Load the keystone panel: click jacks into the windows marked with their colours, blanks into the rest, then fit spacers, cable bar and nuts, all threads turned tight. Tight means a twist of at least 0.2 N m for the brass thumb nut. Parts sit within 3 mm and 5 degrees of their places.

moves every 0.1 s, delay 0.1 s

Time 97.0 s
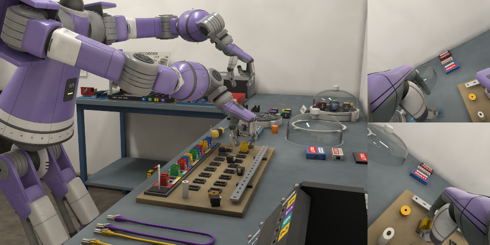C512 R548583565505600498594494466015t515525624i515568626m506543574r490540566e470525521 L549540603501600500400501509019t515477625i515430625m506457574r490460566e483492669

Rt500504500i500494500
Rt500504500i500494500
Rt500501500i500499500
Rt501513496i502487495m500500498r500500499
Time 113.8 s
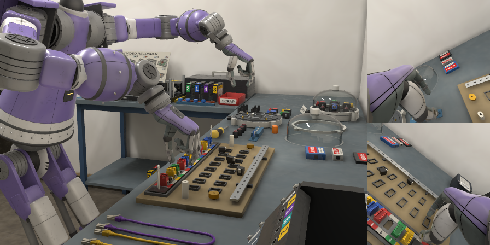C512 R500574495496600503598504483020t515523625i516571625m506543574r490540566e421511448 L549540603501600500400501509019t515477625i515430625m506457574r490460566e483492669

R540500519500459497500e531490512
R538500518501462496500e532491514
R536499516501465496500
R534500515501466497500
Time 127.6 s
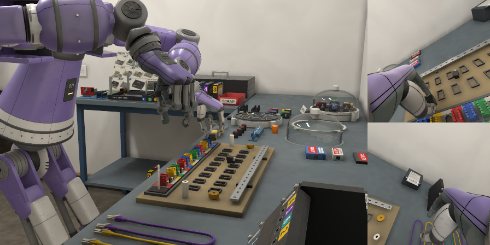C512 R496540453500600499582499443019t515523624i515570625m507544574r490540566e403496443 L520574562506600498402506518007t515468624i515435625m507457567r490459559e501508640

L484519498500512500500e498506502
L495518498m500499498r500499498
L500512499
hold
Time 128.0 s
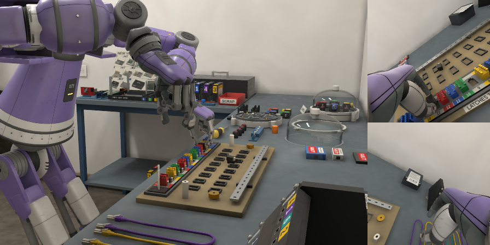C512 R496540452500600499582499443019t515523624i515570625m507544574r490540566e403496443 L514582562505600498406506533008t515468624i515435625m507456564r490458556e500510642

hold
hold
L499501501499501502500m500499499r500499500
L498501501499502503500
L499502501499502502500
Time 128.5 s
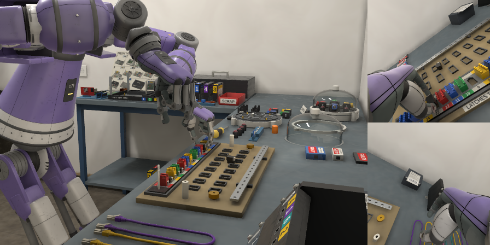C512 R496540452500600499582499443019t515523624i515570625m507544574r490540566e403496443 L514582562504600497406505533008t515468624i515435625m507455563r490457556e500511642

L500503500
L500505500
L500506500
L500505500
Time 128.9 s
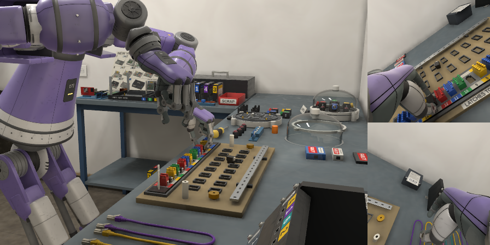C512 R496540453500600499582499443019t515523624i515570625m507544574r490540566e403496443 L513584562503600496406504535008t515468624i515435625m507455563r490457556e499511643

L500503500
hold
hold
hold
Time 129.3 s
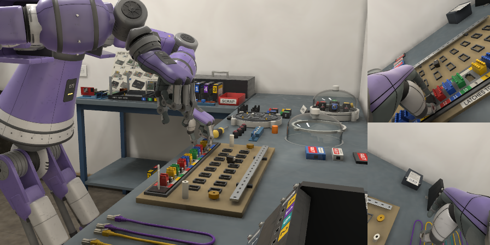C512 R496540453500600499582499443019t515523624i515570625m507544574r490540566e403496443 L513585562503600496406504535008t515468624i515435625m507455563r490457556e499512643

Lt500494498i501507498
Lt500501500i500501500
Li500499500
Lt500501500i500498500
Lt500501500i500498500
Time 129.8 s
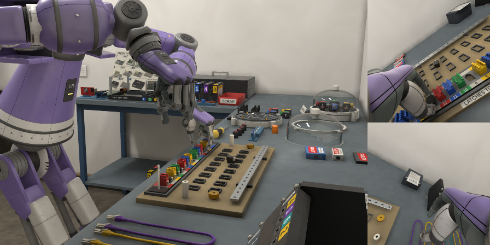C512 R496540452500600499582499443019t515523624i515570625m507544574r490540566e403496443 L513585562503600496406504535011t515470624i515434625m507455563r490457556e499512643

Lt500502500i500497500
Lt500504500i500497500
Lt500504500i500498500
Li500501500
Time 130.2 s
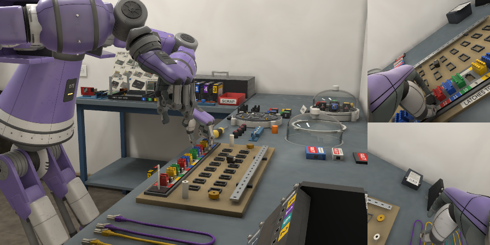C512 R496540453500600499582499443019t515523624i515570625m507544574r490540566e403496443 L513585562503600496406504535015t515472624i515430625m507455563r490457556e499512643

Lt500503500i500501500m500501505r500502504
L500497500m500501506r500501505
L499492500t500502500i500499500m500500506r500501505
L501490500m499499504r500501505
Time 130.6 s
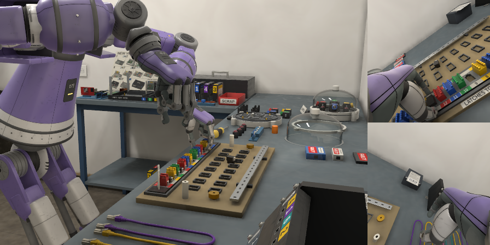C512 R496540453500600499582499443019t515523624i515570625m507544574r490540566e403496443 L513584562503600496406504535017t515476624i515431625m507456568r490458560e499512643

L505492499501500502500m499500502r500501505
L511496496502499505500m500500502r500501504
L517500494502499507500m500500502r500501502e506490490
L515504495502499506500m500500502
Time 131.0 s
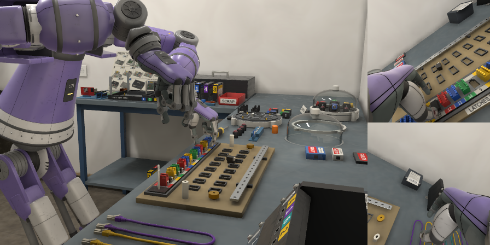C512 R495540453500600499582499443019t515523624i515570625m507544574r490540566e403496443 L516582561498600498406498534019t515476624i515429625m506456571r490459565e500509643

L507505497m500500502
L501508499
L499513500
L499516501m500501501
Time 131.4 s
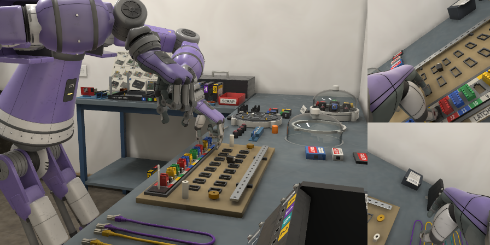C512 R495540453500600499582499443019t515523624i515570625m507544574r490540566e403496443 L519583560494600499406494533021t514478624i515429625m506456573r490460566e501508640

L499516502t502498501
L499510502m500501501
L498499503t503497501
L499494502t503497501
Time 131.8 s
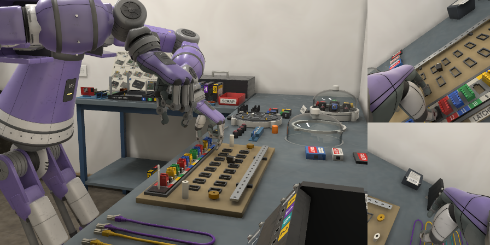C512 R495541453500600499582499443019t515523624i515570625m507544574r490540566e403496443 L519583560492600500406493534019t514477624i515429625m506457574r490460566e501508640

Lt502499500
Lt500501500
hold
L500500500t499501500
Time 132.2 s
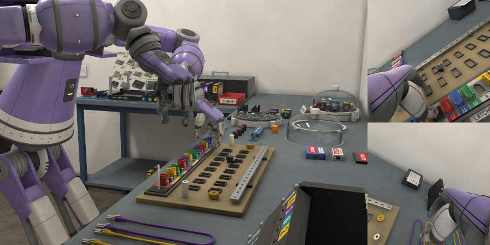C512 R495540453500600499582499443019t515523624i515570625m507544574r490540566e403496443 L519581560494600500406494533018t516476625i515429625m506457574r490460566e501508641

L500494500t499501500i500499500
L501483498500501500500e501488501
L507479490500505498500
L516482477499510496500t500501500
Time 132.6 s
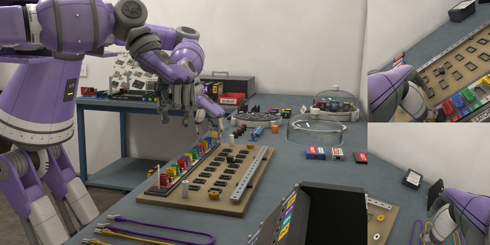C512 R496540453500600499582499443019t515523624i515570625m507544574r490540566e403496443 L520577559494600500406495535019t515477625i515428625m506457574r490460566e501506641

L523490466499515495500
L526496461498517495500e508497475
L524503464498516495500e507500475
L520510472498513495500e505505479
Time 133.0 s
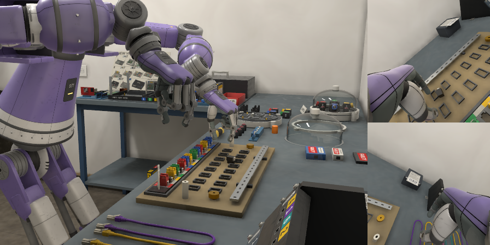C512 R496540452500600499582499443019t515523624i515570625m507544574r490540566e403496443 L530573544501600498416502555020t515478625i515428625m506457574r490460566e504503633

L512515483498508497500
L505514493
L501511499
hold
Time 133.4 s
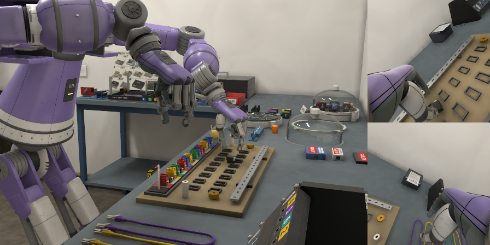C512 R496540453500600499582499443019t515523624i515570625m507544574r490540566e403496443 L534578538504600496422506563020t515478625i515428625m506457574r490460566e506505626

hold
hold
hold
L500507500501499500500
L500514499501498500500
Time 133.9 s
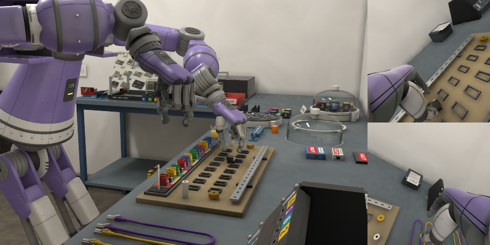C512 R496540452500600499582499443019t515523624i515570625m507544574r490540566e403496443 L534579538505600496422506563020t515478625i515428625m506457574r490460566e506506626

L499514499
L500511500t500496500i500502500
Lt500494500i500504500
Li500504500
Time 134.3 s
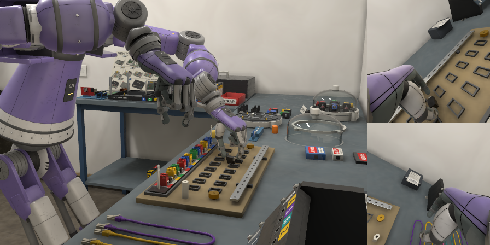C512 R496540452500600499582499443019t515523624i515570625m507544574r490540566e403496443 L534585538505600497421505561019t515477625i515429625m506457574r490460566e505510625

L500500500t500495500i500504500
Lt500495500i500504500
Li500504500
Lt500500499i500502500
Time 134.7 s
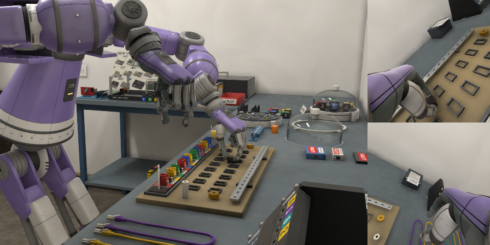C512 R496540452500600499582499443019t515523624i515570625m507544574r490540566e403496443 L534585538505600497421505561010t515471625i515433625m506457574r490460566e505510624

Lt500495498i500505498
Lt501489497i502510497m500500497r500500497
Lt501485496i502513496
L500497500m500500497r500500497
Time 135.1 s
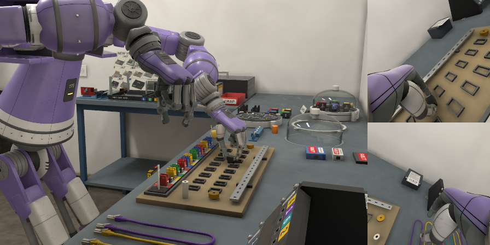C512 R496540453500600499582499443019t515523624i515570625m507544574r490540566e403496443 L534585538505600497421505561009t515470624i515435625m506457573r490460565e505510625

L500483500m500500497r500500497
L497470500500499500500m500500497e502481505
L481472499500495500500m500500497r500500497e502485502
L462483499500489500500e501496496
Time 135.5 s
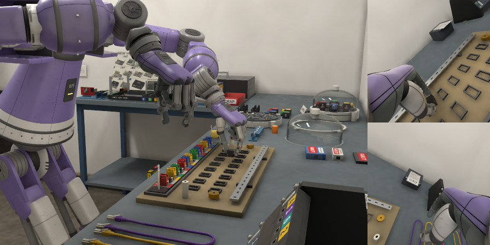C512 R496540453500600499582499443019t515523624i515570625m507544574r490540566e403496443 L534578538505600497421506561008t515469624i515435625m507457569r490460561e506506626

L450494498500485500500m500500497r500499497e501507488
L446499498500484500500e501513479
L454508498500486500500e500517477
L466515498500490500500m500499498r500499498
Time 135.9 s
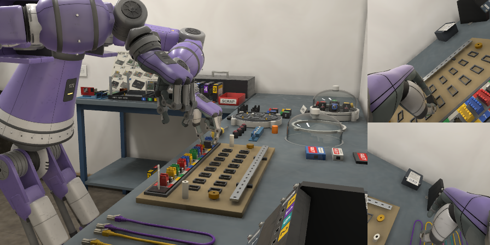C512 R495540453500600499582499443019t515523624i515570625m507544574r490540566e403496443 L514574538506600497410506544008t515468624i515435625m507457566r490459558e506508621

L481519499501495501500
L494520500
L500512500m500499498r500499499
L500505500500500500500
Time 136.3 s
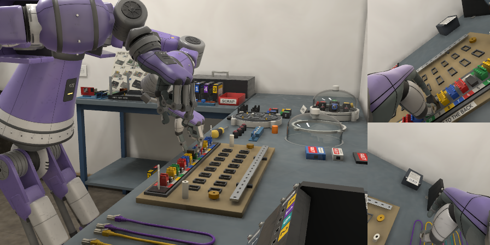C512 R496540452500600499582499443019t515523624i515570625m507544574r490540566e403496443 L505581537505600498407506535008t515468624i515435625m507456564r490458556e505515616

hold
hold
L500500501500500502500
L499501501499500503500
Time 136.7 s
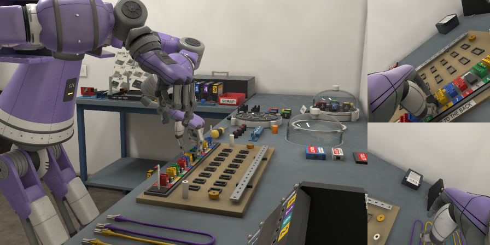C512 R496540453500600499582499443019t515523624i515570625m507544574r490540566e403496443 L505582537505600498407506535009t515468624i515435625m507455562r490457555e505516615

L499502501
L499504500500500501500
L500505500
L500506500
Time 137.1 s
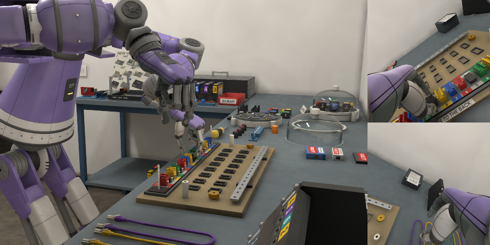C512 R496540453500600499582499443019t515523624i515570625m507544574r490540566e403496443 L505583537503600498406503535009t515468624i515435625m507455562r490457555e505516616

L500505500
L500503500
hold
hold
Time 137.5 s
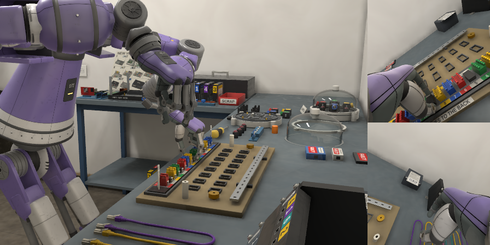C512 R496540453500600499582499443019t515523624i515570625m507544574r490540566e403496443 L505585537502600498406503535008t515468624i515435625m507455562r490457555e504517616

Lt501490497i501509498
Lt500497499i500503499
Lt500501500i500499500
Lt500501500i500499500
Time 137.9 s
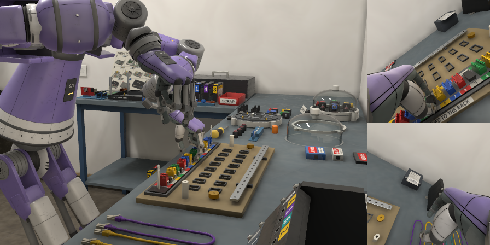C512 R496540453500600499582499443019t515523624i515570625m507544574r490540566e403496443 L505585537502600498406503535009t515469624i515434625m507455562r490457555e504517616

Lt500502500i500498500
Lt500502500i500498500
Lt500503500i500497500
Lt500505500m500501503r500501503
Li500499500m500501506r500502506
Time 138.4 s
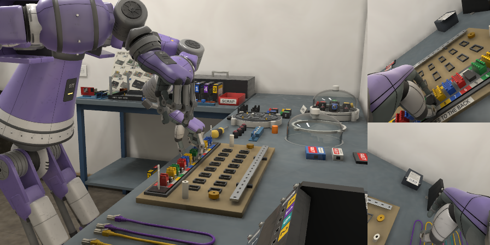C512 R496540453500600499582499443019t515523624i515570625m507544574r490540566e403496443 L505585537502600498406503535015t515472624i515430625m507455562r490457555e504517616

Lt500503500r500503506
L500499500t500502500m500500506r500501506
L499495500m500500506r500500505e502494499
L500491500m500500502
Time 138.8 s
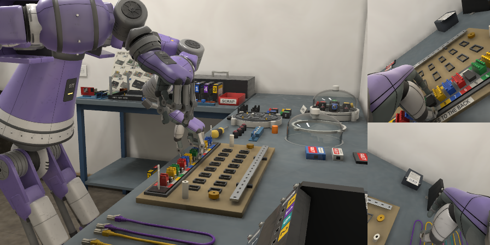C512 R496540453500600499582499443019t515523624i515570625m507544574r490540566e403496443 L505585537502600498406503535018t515476624i515430625m507456570r490460563e504517616

L503491499501500501500m499500502r500500502
L508493497501500503500m499500502
L514498495501499506500
L517502495502498507500m500500502
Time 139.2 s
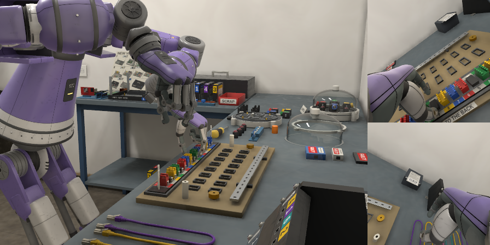C512 R496540453500600499582499443019t515523624i515570625m507544574r490540566e403496443 L507581537499600499406500535019t515477624i515430625m506456573r490460566e505514616

L511505497
L503507499501500501500
L500511500
L500515500
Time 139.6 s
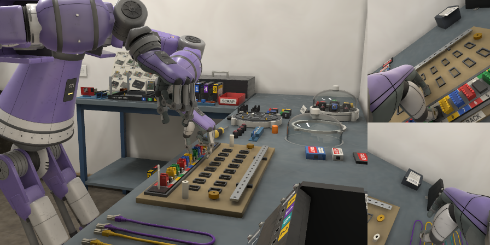C512 R495540453500600499582499443019t515523624i515570625m507544574r490540566e403496443 L510583535494600501406494534019t514478624i515430625m506457574r490460566e505514615

L499516501
L499514502t502498501
L499505502t503498501e501499500
L499495502e502494501
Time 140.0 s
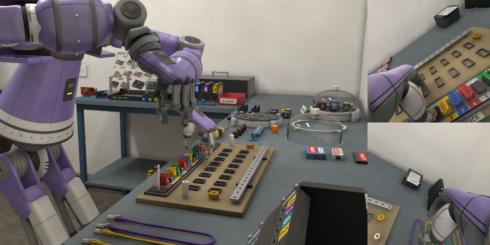C512 R495541453500600499582499443019t515523624i515570625m507544574r490540566e403496443 L510583535493600501406493534019t513478624i515430625m506457574r490460566e505514615

L499494501t503499501
L500495500t501500500
hold
Lt499501500
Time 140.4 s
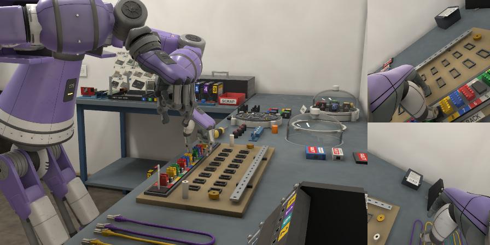C512 R495540453500600499582499443019t515523624i515570625m507544574r490540566e403496443 L510581535494600501406494533018t516476624i515430625m506457574r490460566e506513615

R501503503500499499500t500502500i500498500 L501498501t499498500i500501500
R505514521499493498500 L502484505t499497500i500502500
R509527540499488498500t500507499i501493499m500500498r500500498 L506469511t500492498i501506499m500500498r500500499
R510538547499486497500t500501500i500499500m499500500r500500501 L514467522499499498500t500499500i500499500m500500501r500500501e501478526
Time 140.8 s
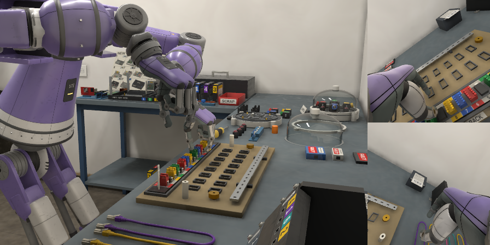C512 R497545459502600498586497449016t515525624i515569625m507544574r490540566e404497443 L511576537494600501406494533016t515474624i515431625m506457574r490460566e506511616

R509545544499487497500t500505499i500495499m500500499r500501500 L521473534499498497500t500495499i500504499m500500499r500500499e497479538
R505548527499491498500t500498501i500502501m500500502r500500501 L526484544499498497500t500503501i499499501m500500501r500500501e491486547
R502546509i500502501 L529494549500498497500t500498500i500503500r499500500e486492551
R500542501 L531500552500497497500t500504501i500499501r500500501e482496551
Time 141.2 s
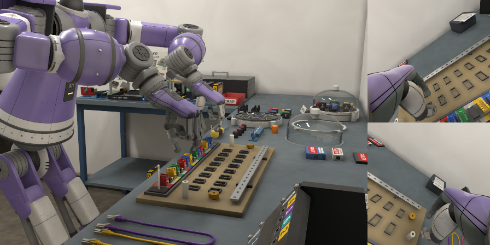C512 R500564473506600497593494464012t515528624i515566625m507543574r490540566e410504444 L521567553499600499405499531012t515472624i515432625m506457574r490460566e505503632

R500533500 L531501553499497497500e479496548
R500519499 L529501550499497497500e478496542
L527501545500498497500e479497534
R500500499 L521507536500498497500e484500523
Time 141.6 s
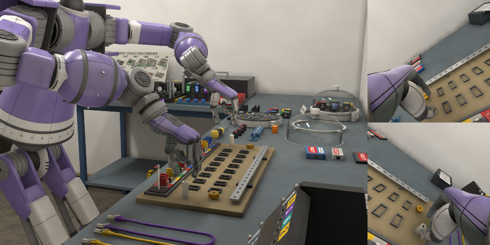C512 R501575473506600498593494464015t515526625i515568626m506543575r490540566e412509445 L534567574503600498404504527015t515474625i516432626m506457574r490460566e496501653

L515516526500498498500
L508520513
R500499500 L503519504500500499500
L500513500
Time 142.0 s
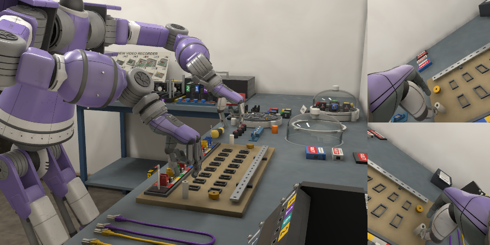C512 R501575473506600498593494464015t515526625i515568626m506543575r490540566e412509445 L540573584505600498403506525015t515474625i516432626m506457574r490460566e491502660

hold
hold
hold
R500507499 L500506499
R500513499500501501500 L500512499500500501500
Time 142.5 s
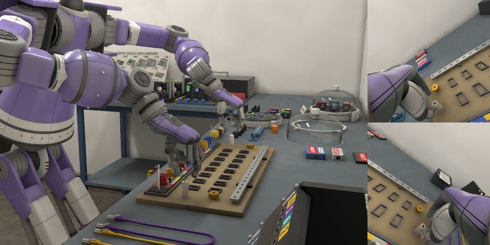C512 R500575473506600498593494463015t515526625i515568626m506543575r490540566e412509445 L540575584506600498403506525015t515475625i516432626m506457574r490460566e491504659

R500514499 L500514499
R501510500 L500510500
R500506500
L500502500
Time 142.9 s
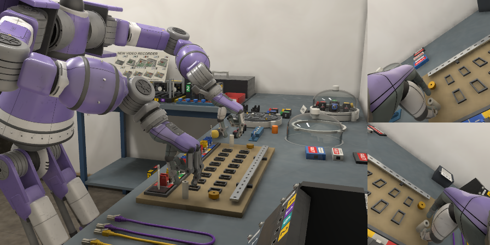C512 R501581473505600497593495463015t515526625i515568626m506543575r490540566e413512446 L540580584505600498403505526015t515475625i516432626m506457574r490460566e492506658

hold
R500500500t500504500i500496500 Lt500496500i500504500
Rt500506500i500494500 Lt500494500i500506500
Rt500506500i500494500 Lt500494500i500506500
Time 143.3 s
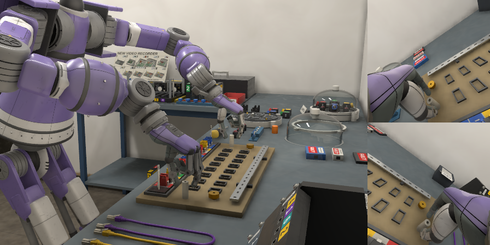C512 R500581473505600497593494463014t515526625i515568626m506543575r490540566e413512446 L540581584505600498403505525014t515474625i516432626m506457574r490460566e492506658

Rt500505500i500493500 Lt500495500i500506500
Rt500505500i501494500 Lt500495500i500506500
Rt500505500i501493500 Lt500495500i501506500
Rt500504499i501495499 Lt500497499i501504499
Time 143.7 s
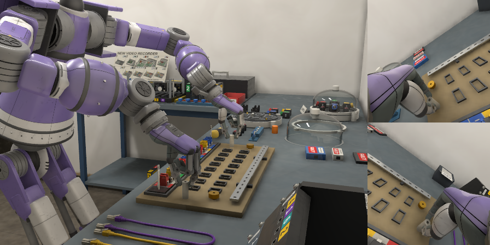C512 R500581473505600497593494463004t515533625i516560626m506544575r490540566e413512446 L540581584505600498403505525004t515467625i516440626m506457574r490460566e492506658

Rt501510497i501489496m500500497r500500498 Lt501491496i502510496m500500498r500500498
Rt502516494i503483493r500500497 Lt501484494i502516493m500500497r500500497
Rt502518493i503483493m500500497r500500497 Lt502482493i502517493m500500497
R500498500t503519493i503483493m500500497r500500497 L499497500t502485495i502513495m500500497r500500497
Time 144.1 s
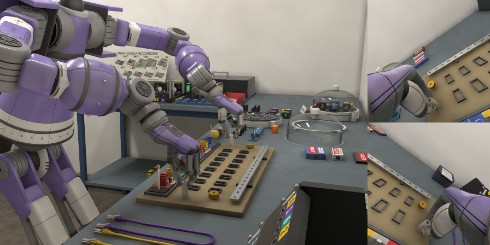C512 R500581473505600497593494463002t515534625i516558626m506544572r490540564e413512446 L540581584505600498403505525002t515466624i516442625m506456572r490460565e492506658

R500484500m500500497r500500497 L500484500t502490498i501507498m500500497r500500497
R498469501t504518494m500500497r500500497e495484496 L499469501t503493498i501506498m500500497e498485506
R489460506500499500500m500500497r500500497 L489460502500501500500m500500497r500500497e493481512
R479461511500498500500 L476461504501503500500m500500497e488484516
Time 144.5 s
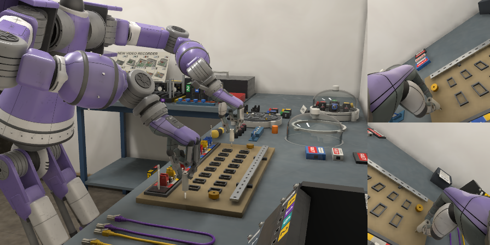C512 R500574473505600497593494463001t514534624i517557626m507544569r490540560e412509445 L540574584505600498403506525002t514466624i516442625m506456569r490460561e491503660

R466474518501498500500m500500497r500501498 L463474507501506500500t501491498i501508498m500500497r500499497e482490522
R460489521501497501500 L456489509500507500500t501489497i501509497m500500497e480495520
R473498514500498501500t505518494m500500497r500501498 L470498506t502488496i502511496m500500497r500499498e487500512
R490500505 L490499502t502486495i502513495m500499498r500499498
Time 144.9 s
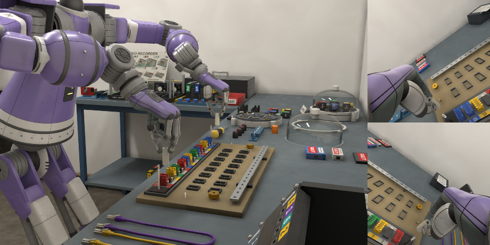C512 R487563480505600498594494466001t514534624i517557625m507544566r490541558e402503443 L525563587506600498406506532002t515466624i516442626m506456565r490459558e484498668

Lt502488496i502511496m500499498
Rt504519494m500501498r499502499 Lt501493498i501506498r499499499
hold
R501501500499500500500 L500502499i501507498
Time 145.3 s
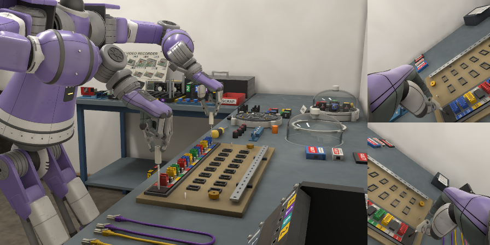C512 R485563481505600498594495466002t515534624i517557625m507544563r490542556e401503443 L523562587506600498406506533002t515466624i516442625m506455563r490458556e483499669

R502502500498500501500 L501504499m500500501r500500501
R502503500 L501504499
R501503500 L501503500
R500504500 L500503500
